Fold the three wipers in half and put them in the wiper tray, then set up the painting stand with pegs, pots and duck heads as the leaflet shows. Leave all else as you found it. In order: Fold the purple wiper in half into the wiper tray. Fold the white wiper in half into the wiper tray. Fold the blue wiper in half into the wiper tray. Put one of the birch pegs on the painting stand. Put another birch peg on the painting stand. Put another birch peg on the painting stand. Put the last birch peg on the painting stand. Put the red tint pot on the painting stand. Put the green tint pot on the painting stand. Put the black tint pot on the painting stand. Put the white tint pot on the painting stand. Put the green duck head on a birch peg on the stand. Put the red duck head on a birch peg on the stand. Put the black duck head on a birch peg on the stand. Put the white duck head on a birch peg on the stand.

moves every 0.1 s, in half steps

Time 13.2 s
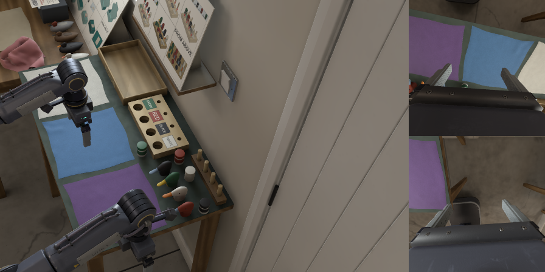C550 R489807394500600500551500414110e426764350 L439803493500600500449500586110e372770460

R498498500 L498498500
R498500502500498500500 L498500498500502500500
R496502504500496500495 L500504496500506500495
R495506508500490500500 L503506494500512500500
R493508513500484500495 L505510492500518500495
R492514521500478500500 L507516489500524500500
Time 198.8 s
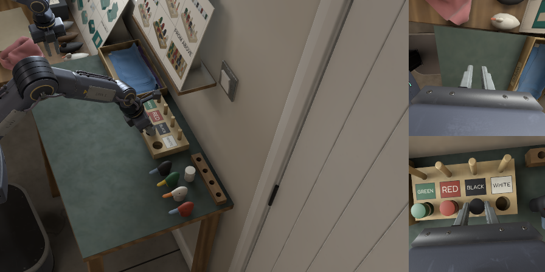C550 R492833525539590519543500410032e419733475 L401814589508600504590491543018e327719579

hold
R498498498500500502500
R498498498500500502514
hold
hold
hold
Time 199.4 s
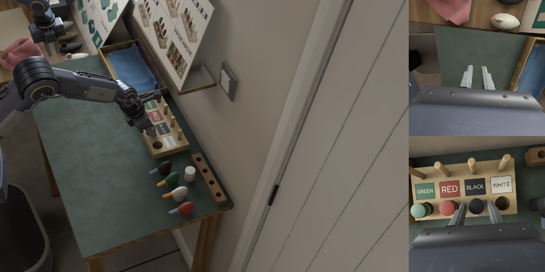C550 R492833524538591518543500410046e419733475 L401814589508600504590491543018e327719579

R498496500
R496492500
R494486497
R492480495
R489472495
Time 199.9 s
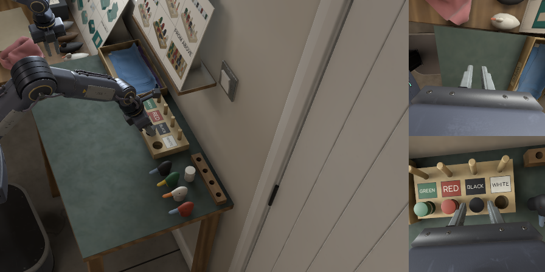C550 R491831524538591518543501410046e418732474 L401814589508600504590491543018e327719579

R487470495
R489470495
R490476495
R492482495
hold
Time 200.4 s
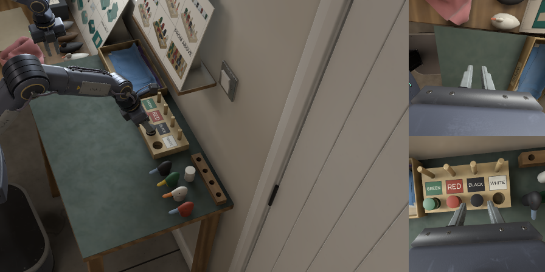C550 R489824523538591519543501410046e415728471 L401814589508600504590491543018e327719579

hold
hold
R505498490
R514496481
R530496463
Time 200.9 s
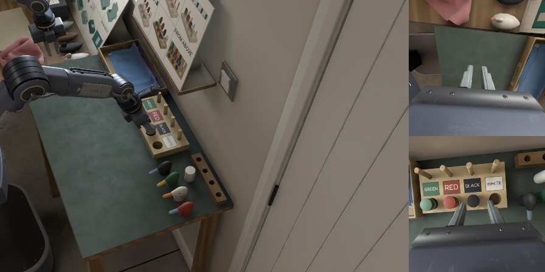C550 R491824520538591518543500410046e415728470 L401814589508600504590491543018e327719579

R542496446
R554496429
R561494420
R563496420498500500500
R563498420
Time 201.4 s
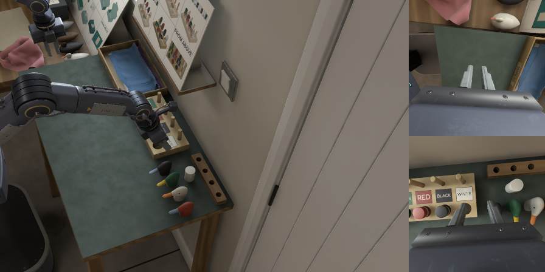C550 R506823501538591518543500410046e421732460 L401814589508600504590491543018e327719579

R561502424
R560504426500502498500
R557508434
R548512443
R541518460
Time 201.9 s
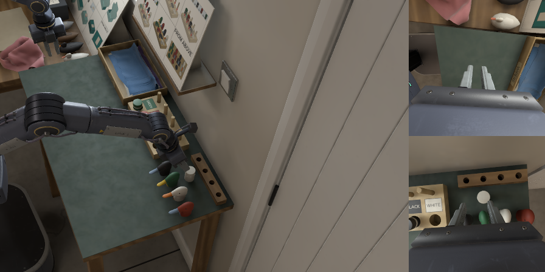C550 R521826484539591518542500409046e429740453 L401814589508600504590491543018e327719579

R531526477
R521530494
R516528502
R512524503
R508522505
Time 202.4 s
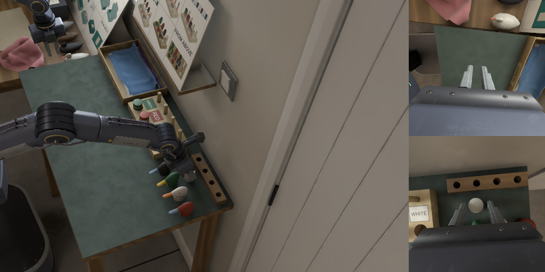C550 R526833483539591518542500409046e434747453 L401814589508600504590491543018e327719579

R504512502
R500506502
R500502500
hold
R498498500
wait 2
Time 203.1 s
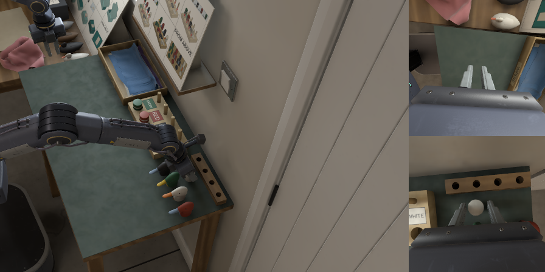C550 R527835483539591517542500409046e435749453 L401814589508600504590491543018e327719579

hold
R498498500500500500496
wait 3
R498498500500500500496
hold
R498498500500500500496
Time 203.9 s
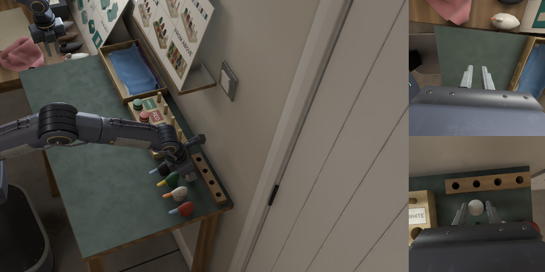C550 R527835483539591517542500409038e435749453 L401814589508600504590491543018e327719579

hold
R498498500500500500496
hold
R498498500500500500496
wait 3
R498492500
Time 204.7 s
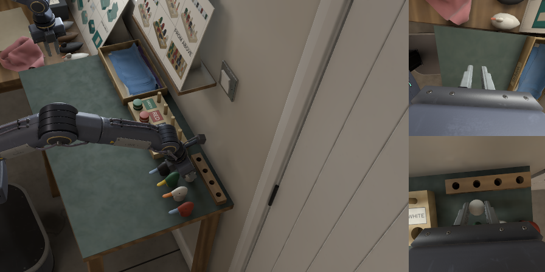C550 R527835484538591518542500409032e436749453 L401814589508600504590491543018e327719579

R498486500
R498474500
R498466500
R498456500
R496452502
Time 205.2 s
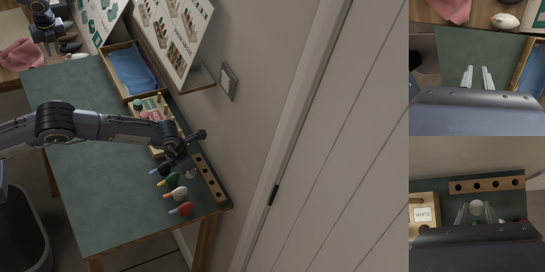C550 R527829483538591518542500409032e434747453 L401814589508600504590491543018e327719579

R493452505
R485458510
R469468525
R454478539500498500500
R440488554
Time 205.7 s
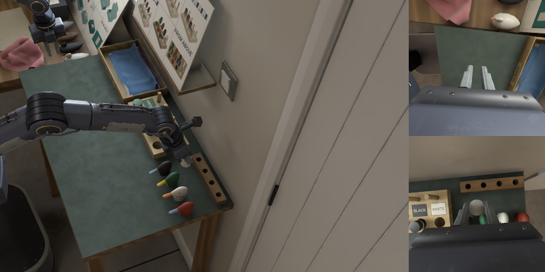C550 R521820488538591518542500409032e428740454 L401814589508600504590491543018e327719579

R433494559
R431496561
R433496563
R439500562
R448506557
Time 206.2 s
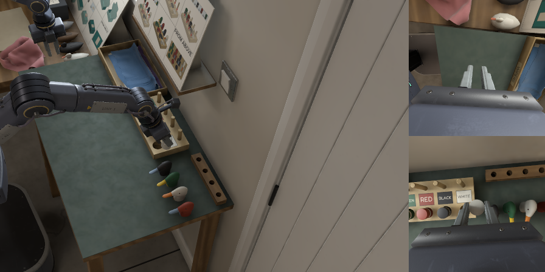C550 R505819504538591518543500410032e420731460 L401814589508600504590491543018e327719579

R461512542
R475516525
R489518511
R494520503
R498520500
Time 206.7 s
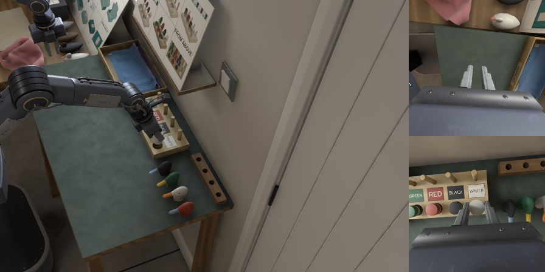C550 R499824511538591518543500410032e419730464 L401814589508600504590491543018e327719579

R500516498
R498510498
R498506500
R498502500
hold
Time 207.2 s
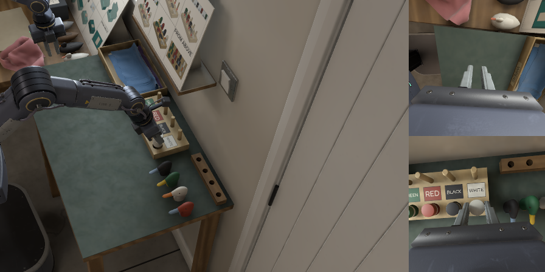C550 R499827511538591518543500410032e420732465 L401814589508600504590491543018e327719579

hold
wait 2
R498500498
R498504498
R498506498
R498506500
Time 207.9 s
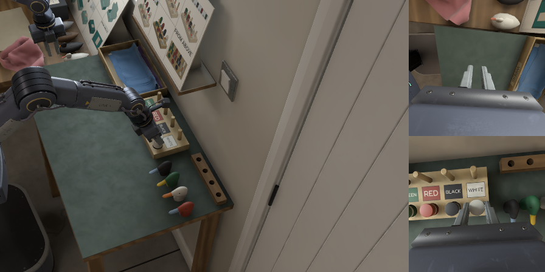C550 R499828511538591518543500410032e420732465 L401814589508600504590491543018e327719579

R496506500
R496508500
R498510500
R500510498
R500510498
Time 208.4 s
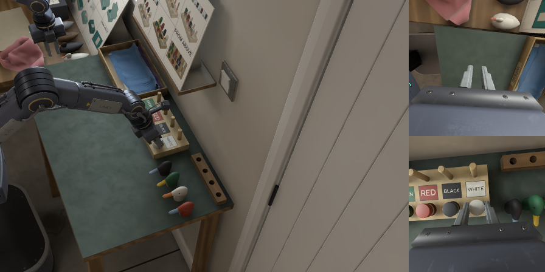C550 R499831511538591518543500410032e421733466 L401814589508600504590491543018e327719579

R498508500
R498510500
R498508500
R498508498
R498506500
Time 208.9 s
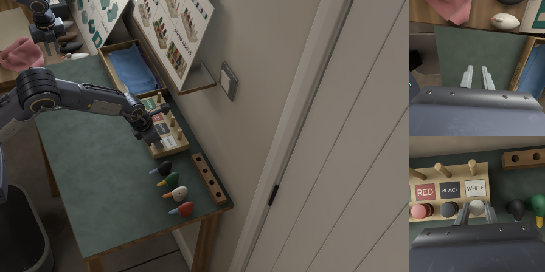C550 R499833511538591518543500410032e422734467 L401814589508600504590491543018e327719579

R498504500
R498504500
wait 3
R498502500500500500514
hold
hold
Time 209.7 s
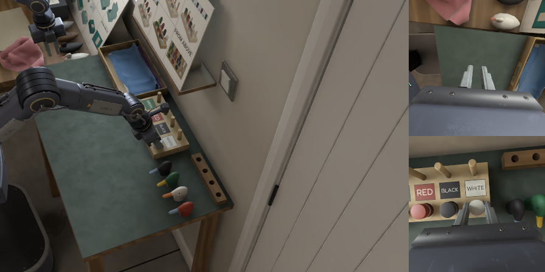C550 R499833511539590517543499410032e422734467 L401814589508600504590491543018e327719579

hold
hold
hold
hold
R496492498
R494486497
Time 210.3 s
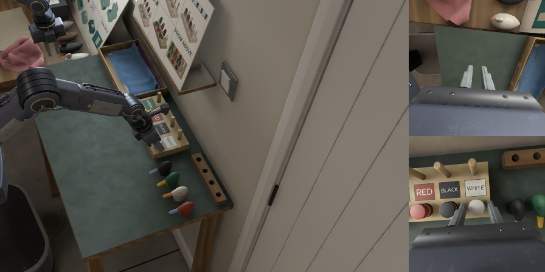C550 R499833511539591518543499410046e422734467 L401814589508600504590491543018e327719579

R490478497
R489474495
R487468495
R487470495
R490476495
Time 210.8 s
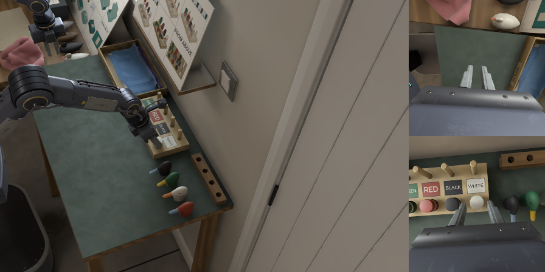C550 R496827510539591518543499410046e418730464 L401814589508600504590491543018e327719579

R494484495
R496490498
R496496500
hold
hold
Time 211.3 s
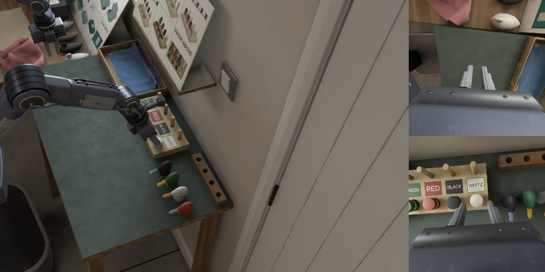C550 R495825509539591518543499410046e417729464 L401814589508600504590491543018e327719579

R501498490502500498500
R504500480502500496500
R510500463505498494500
R516502447505496490500
R522502428507494487500
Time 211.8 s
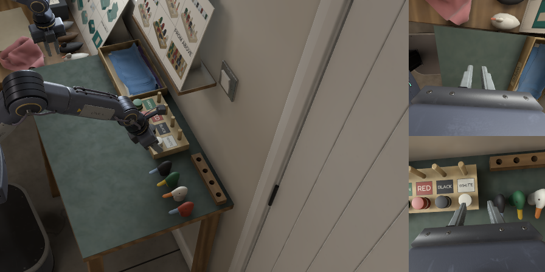C550 R498825500543588522544500410046e417728458 L401814589508600504590491543018e327719579

R525502420508494485500
R527502414508494485500
R527504416510494483500
R527504422510496485500
R523508432507496487496
